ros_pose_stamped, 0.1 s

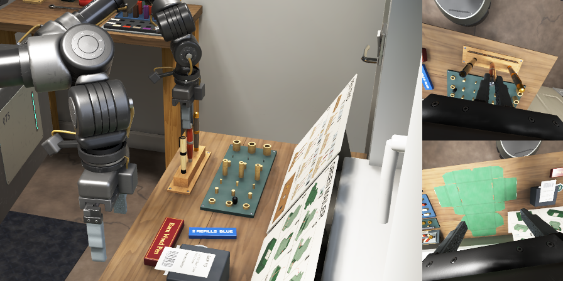R 456 -426 383, 0 0 -100, 0 100 0, 110. L 441 338 158, 1 0 -100, 12 99 0, 13. Base. Camera 726 -1231 1022, -12 86 -50, 99 14 1
right_pose: {position: {x: 0.4562, y: -0.4263, z: 0.3825}, orientation: {x: 0.000, y: 1.000, z: -0.001, w: 0.002}}
right_gripper: {position: 0.1100}
left_pose: {position: {x: 0.4413, y: 0.3379, z: 0.1577}, orientation: {x: 0.060, y: 0.998, z: -0.002, w: 0.007}}
left_gripper: {position: 0.0126}
base: {forward: 0.0000, left: 0.0000, turn_left: 0.000}

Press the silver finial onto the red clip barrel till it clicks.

right_pose: {position: {x: 0.4579, y: -0.4249, z: 0.3829}, orientation: {x: 0.000, y: 1.000, z: -0.001, w: 0.001}}
left_pose: {position: {x: 0.4416, y: 0.3379, z: 0.1585}, orientation: {x: 0.060, y: 0.998, z: -0.002, w: 0.001}}
left_gripper: {position: 0.0000}
base: {forward: -0.0001, left: 0.0000, turn_left: 0.000}
